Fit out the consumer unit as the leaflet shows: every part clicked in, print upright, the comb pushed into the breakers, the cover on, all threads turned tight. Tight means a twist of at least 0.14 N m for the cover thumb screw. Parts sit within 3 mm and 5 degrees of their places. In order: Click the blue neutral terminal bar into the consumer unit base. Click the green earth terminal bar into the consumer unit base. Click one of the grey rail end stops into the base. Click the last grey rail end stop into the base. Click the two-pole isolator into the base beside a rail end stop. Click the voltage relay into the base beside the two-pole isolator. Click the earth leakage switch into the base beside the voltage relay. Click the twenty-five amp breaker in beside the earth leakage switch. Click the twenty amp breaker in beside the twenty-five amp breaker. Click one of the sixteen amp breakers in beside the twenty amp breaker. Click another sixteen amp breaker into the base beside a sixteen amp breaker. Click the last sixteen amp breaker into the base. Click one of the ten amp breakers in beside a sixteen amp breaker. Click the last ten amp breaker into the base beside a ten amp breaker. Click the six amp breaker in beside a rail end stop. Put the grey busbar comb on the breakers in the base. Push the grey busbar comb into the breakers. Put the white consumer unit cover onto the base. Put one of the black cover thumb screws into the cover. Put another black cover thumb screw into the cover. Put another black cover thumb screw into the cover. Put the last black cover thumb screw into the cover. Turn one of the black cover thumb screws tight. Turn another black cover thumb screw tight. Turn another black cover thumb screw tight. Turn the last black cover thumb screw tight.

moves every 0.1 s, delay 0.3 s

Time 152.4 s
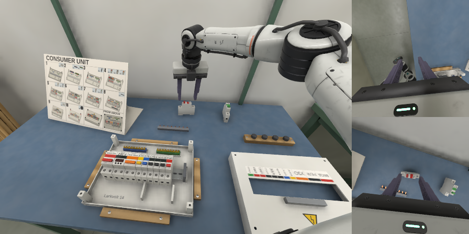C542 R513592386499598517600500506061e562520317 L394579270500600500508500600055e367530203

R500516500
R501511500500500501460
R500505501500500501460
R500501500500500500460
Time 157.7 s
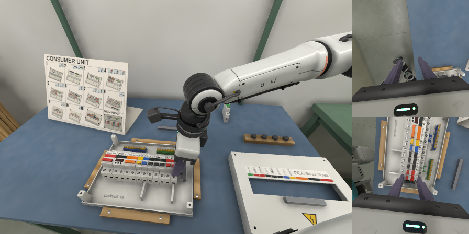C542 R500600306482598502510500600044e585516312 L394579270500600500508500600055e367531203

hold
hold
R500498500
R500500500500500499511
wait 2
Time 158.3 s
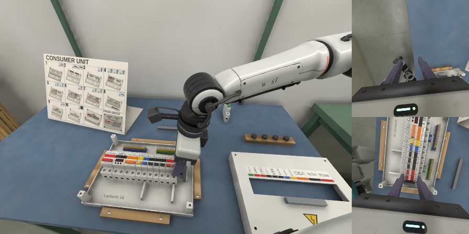C542 R500600305482598502510500600044e585516311 L394579270500600500508500600055e367530202

R500500500
R500499500
R501492501
R504482504
R511472513
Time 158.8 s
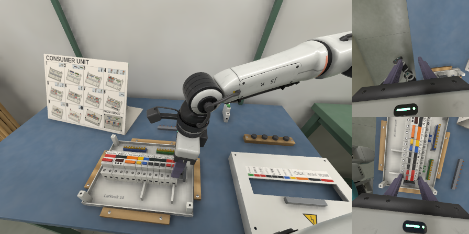C542 R500600305483599502510500600055e585516312 L394579270500600500508500600055e367530203

R520468524499501498506
R530473536499501497500e523494487
R537483544500501497500
R540491548500501496500
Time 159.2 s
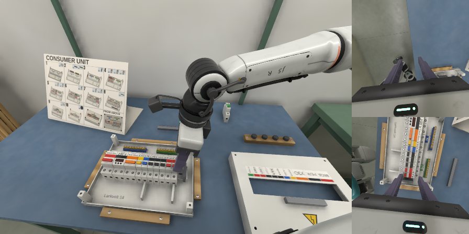C542 R502595307483599502510500600055e588514310 L394579270500600500508500600055e367530203

R541497550500501496500
R542500551500502496500
R542501551500502496500
R542502551500501496500e500502501
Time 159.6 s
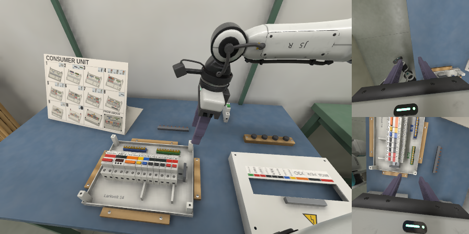C542 R516584324486599501511500599061e598514304 L394579270500600500508500600055e367530203

R542502551500501496500
R541502551501501496500
R541504551501502495500
R538506546
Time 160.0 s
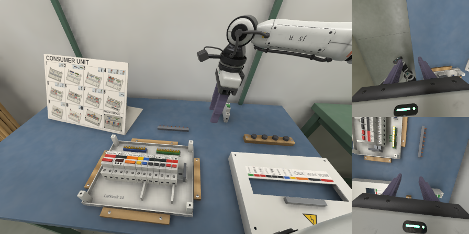C542 R536584349492600500513501599061e601517303 L394579270500600500508500600055e367530202

R532510540501501496500
R525515531
R517517523501500497500
R509515513
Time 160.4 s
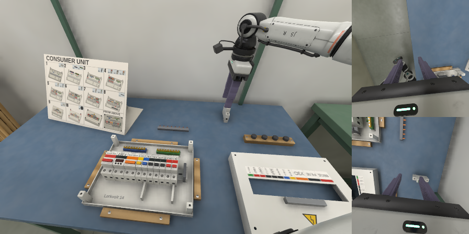C542 R554585371496600499515501599061e596520307 L394579270500600500508500600055e367531202

R503512506
hold
R501502501
hold
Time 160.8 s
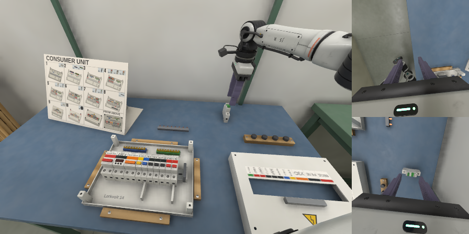C542 R562591381500600499516501599061e590523311 L394579270500600500508500600055e367530202

R500500500500501500500
hold
R499501500
R500507500
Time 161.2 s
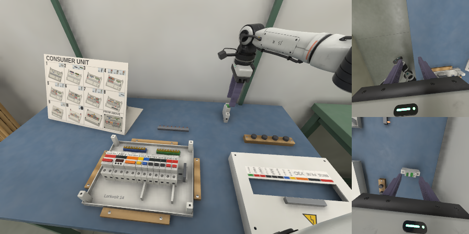C542 R563593381500600500516500599061e590524311 L394579270500600500508500600055e367530202

R500514499
R500519499
R500521500
R500517500
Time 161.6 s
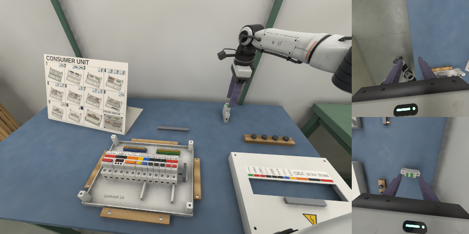C542 R563594381500600500517500599061e590525312 L394579270500600500508500600055e367530203

R500511500500500500460
R500505500500500500460
R500501501501500500460
hold
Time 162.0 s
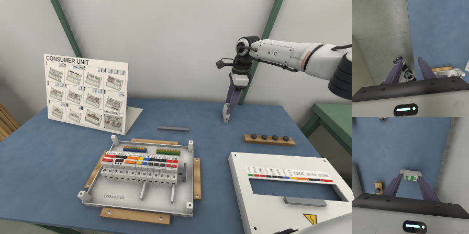C542 R563602381500600500517500599061e590528312 L394579270500600500508500600055e367530202

R500500500500500500460
R500500500500500500490
R500499500500500500490
R500494499500500500490
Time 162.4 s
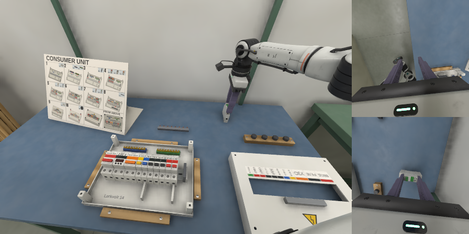C542 R563604381500600500517500599044e591529312 L394579270500600500508500600055e367530202

R499488499
R497478497e500486498
R494468492
R487462482499500500500
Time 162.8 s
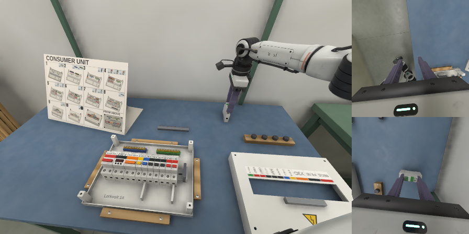C542 R563602381500600500516500599044e591528312 L394579270500600500508500600055e367530202

R480462472498499500500
R473471462
R467481455498499501500
R465490452498499501500
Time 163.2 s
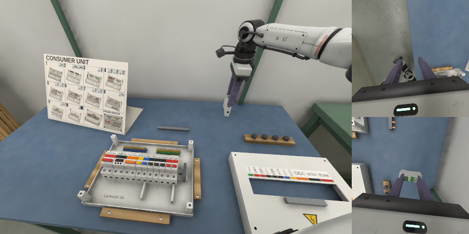C542 R558588375500600500516500599044e593521309 L394579270500600500508500600055e367530203

R464496450497498501500
R464499449e501493497
R464500450498499500500
R463500450498499500500
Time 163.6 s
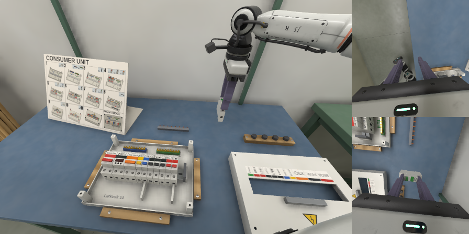C542 R544580355500600499514501599044e598516305 L394579270500600500508500600055e367530203

R463501450497498501500
R463502451
R464505452497499501500e480490507
R467508457
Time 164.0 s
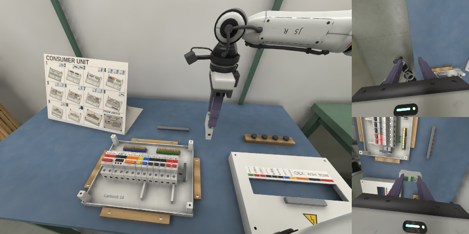C542 R528580333500600497512503599044e597513305 L394579270500600500508500600055e367530203

R470511465498499501500
R476514474
R482514482
R489512490
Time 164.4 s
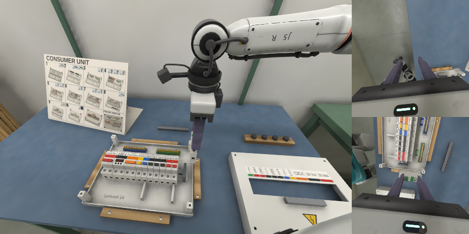C542 R515583315500600494511506599044e589509308 L394579270500600500508500600055e367530203

R494509496
hold
hold
hold
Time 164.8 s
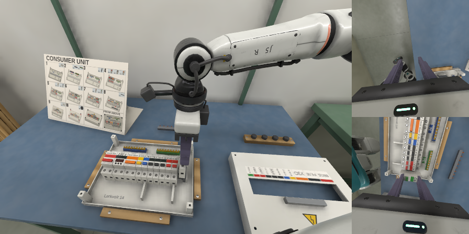C542 R507588307500600493510507599044e581510311 L394579270500600500508500600055e367530203

R498502500
R496504499
R497506499
R499508500
R500511500
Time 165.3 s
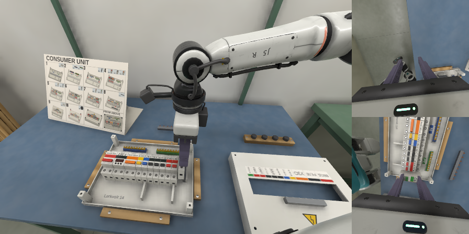C542 R506590307499600493510507599044e580511311 L394579270500600500508500600055e367531203

R500514500
R500514500
R500513500
R500510500
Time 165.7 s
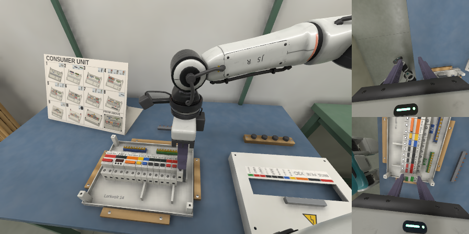C542 R505594306499600493510507599044e579512312 L394579270500600500508500600055e367530202

R500506499e499500500
R500503498e499497499
R500501498
R500501497504499500500
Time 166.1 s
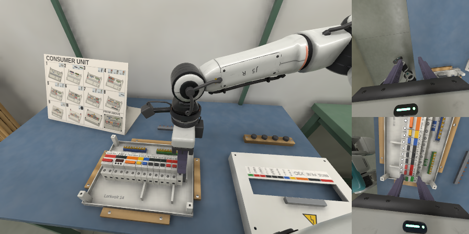C542 R505600306499600493510507599044e579515313 L394579270500600500508500600055e367530202

R499503497507499500500
R499505498505500499500
R500509500
R500512501
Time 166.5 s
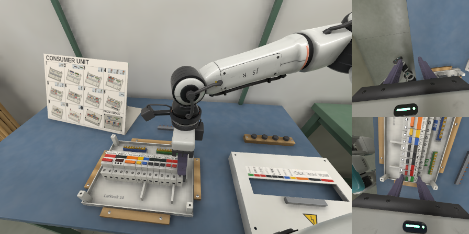C542 R505600305499600495510505599044e578513313 L394579270500600500508500600055e367530202

R500513500
R500514500
R500513500
R500509500
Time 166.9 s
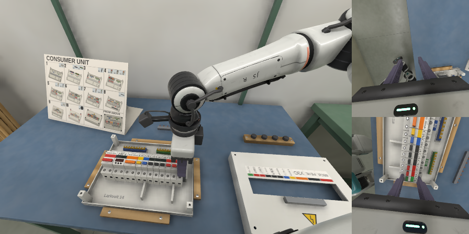C542 R505601305500600500510500600044e576513313 L394579270500600500508500600055e367531203

R500505500
R500502500
R500499500
R500498500
hold
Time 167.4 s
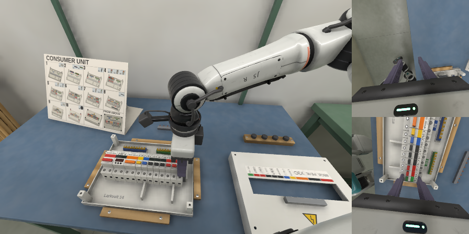C542 R505601305500600500510500600044e577513313 L394579270500600500508500600055e367530203

hold
R500499500
R500501500500500500511
hold
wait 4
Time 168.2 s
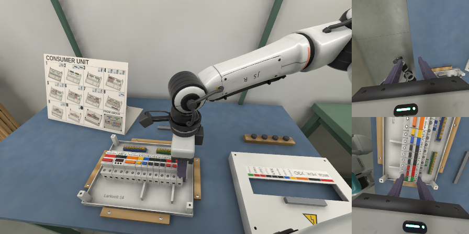C542 R505601305500600500510500600044e577513313 L394579270500600500508500600055e367530203

R500499500
R500491500
R500482502500500500486
R499476508
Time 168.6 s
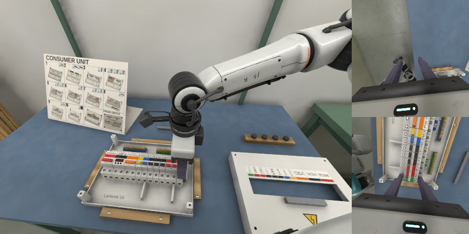C542 R505601305500600500510500600055e577513313 L394579270500600500508500600055e367530203

R497474517
R494482534e498496499
R493493550e492502503
R492499559e487507506
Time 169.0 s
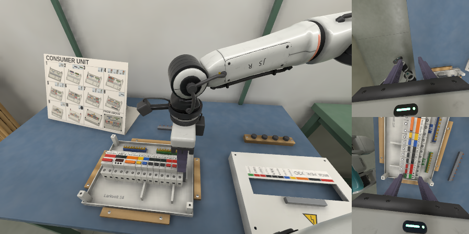C542 R505593308500600500510500600055e578510312 L394579270500600500508500600055e367530203

R491501563e481511508
R491501563e477511508
R491501561e473510507
R493505554e472511506
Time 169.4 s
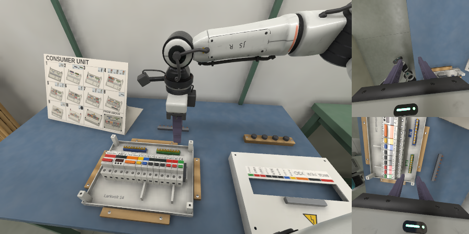C542 R501589330500600499510501600041e575511313 L394579270500600500508500600055e367530203

R494511544
R496524528
R498535514
R499537505
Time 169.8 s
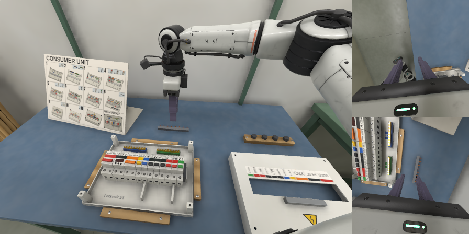C542 R498590353500600499510501600041e563516316 L394579270500600500508500600055e367530202

R499531501
R500522500
R500513500
R500506500
